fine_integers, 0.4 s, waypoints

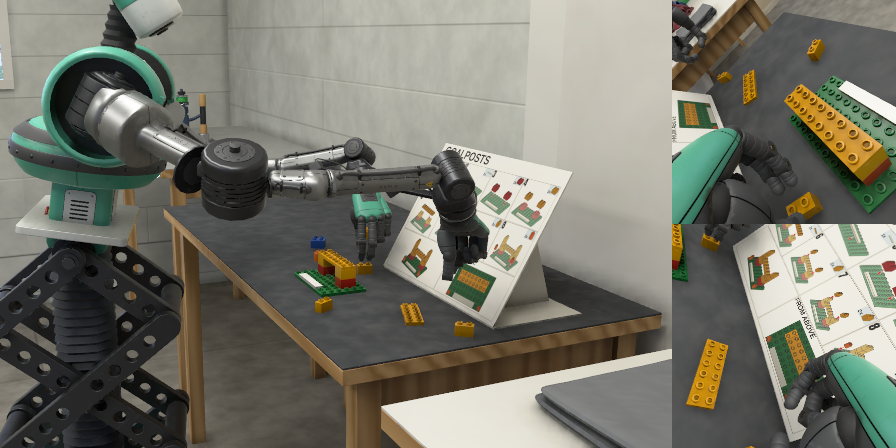R 622 -303 94, 0 0 -100, 46 89 0, 12, tips 17 28 107, 17 66 108, 6 43 74, -10 40 66, -21 39 60. L 537 61 48, 0 1 -100, -5 100 1, 23, tips 15 -28 124, 23 -66 125, 6 -66 125, -10 -40 66, -21 -39 60. Base. Camera 227 -1587 499, 15 96 -23, 99 -15 0
62192,-30329,9419,7507,30498,41,1182,1742,2784,10664,1732,6584,10807,627,4347,7443,-999,4029,6606,-2139,3913,5982,53693,6087,4762,819,-31371,-91,2283,1527,-2806,12391,2345,-6574,12503,636,-6605,12528,-976,-4012,6646,-2139,-3889,6013,0,0,0

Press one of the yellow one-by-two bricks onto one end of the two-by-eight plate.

63197,-32696,6266,6502,30736,-32,1189,1735,2726,10696,1720,6552,10803,625,4364,7404,-1003,4047,6611,-2071,3918,5946,53711,6099,4739,854,-31367,-81,2271,1550,-2861,12390,2345,-6593,12507,636,-6552,12470,-984,-3999,6624,-2075,-3893,5941,1,-2,0
